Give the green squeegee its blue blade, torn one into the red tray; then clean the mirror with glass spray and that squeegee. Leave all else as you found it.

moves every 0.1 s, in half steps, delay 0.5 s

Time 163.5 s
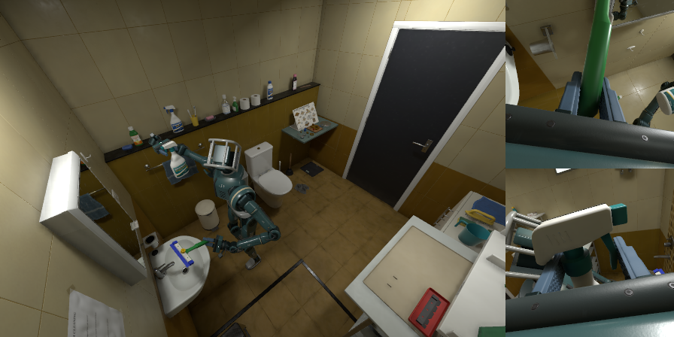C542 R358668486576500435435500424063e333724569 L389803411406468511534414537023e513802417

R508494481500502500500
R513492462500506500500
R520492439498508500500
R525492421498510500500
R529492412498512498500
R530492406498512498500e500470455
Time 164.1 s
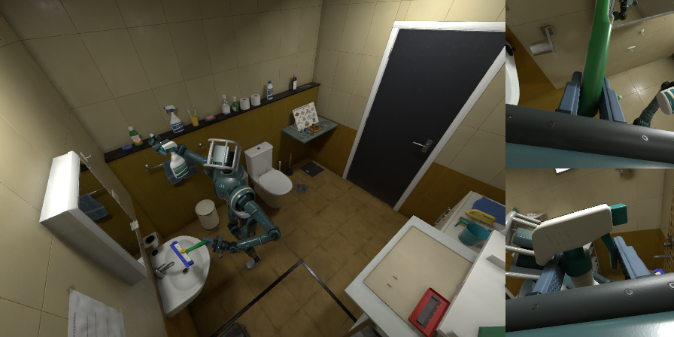C542 R358668485576500435435500424063e332723569 L388803410406468511534414537023e513802417

R530492406498512500500
R530490406498514500500
R529490410498514500500
R526490415498512500500
R521492431498510500500
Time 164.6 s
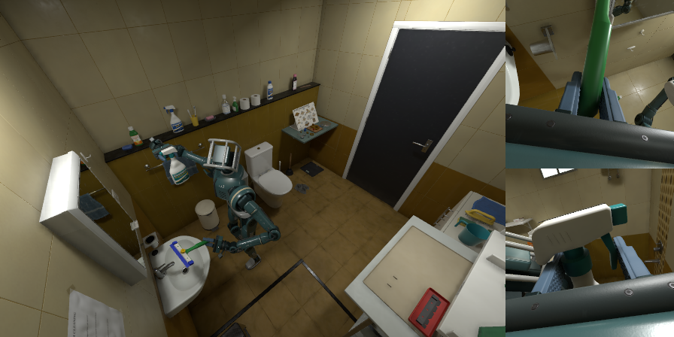C542 R364666466570498429429499430063e331719560 L388803410406468511534414537023e513802417

R516492450500508500500
R507494475
R503494494500502500490
R500496502498500498490
R499496504500500500490
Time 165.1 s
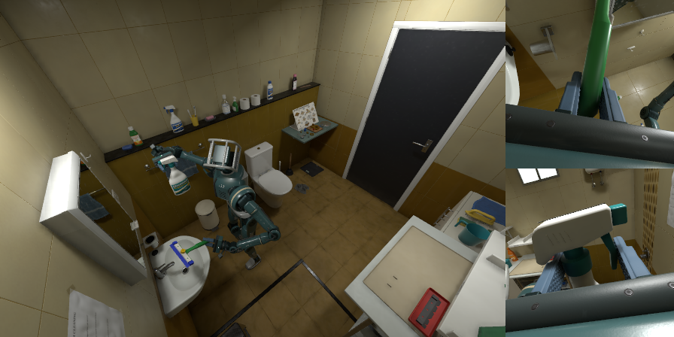C542 R371665442562497422422497438063e332712546 L389803410406468511534414537023e513802417

R500498502500500500490
R502496502500500500490
R502496502500500498490
R502496502500500500490
hold
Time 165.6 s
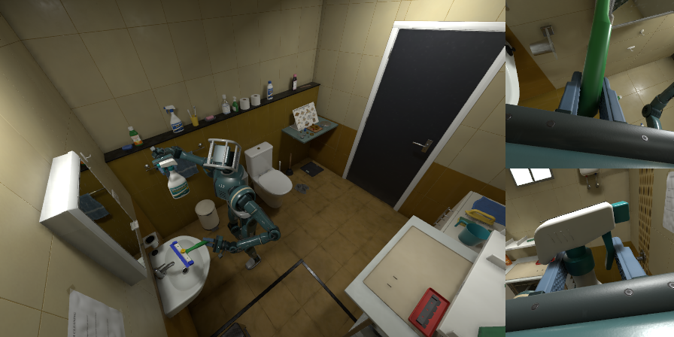C542 R373665436560496420420497440057e333709541 L389803410406468511534414537023e513802417

hold
R500496500
hold
R502500498500500500510
R513500486500500500507
R526498470e510486478
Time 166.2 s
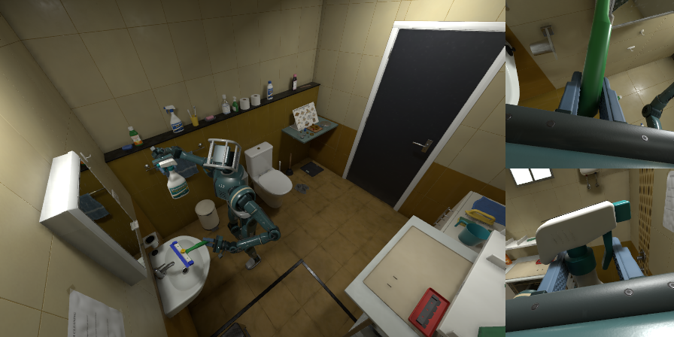C542 R373665437560497420420497440053e333709542 L389803410406468511534414537023e513802417

R536496452e517478465
R544498439
R550496430
R554496427
R552498428
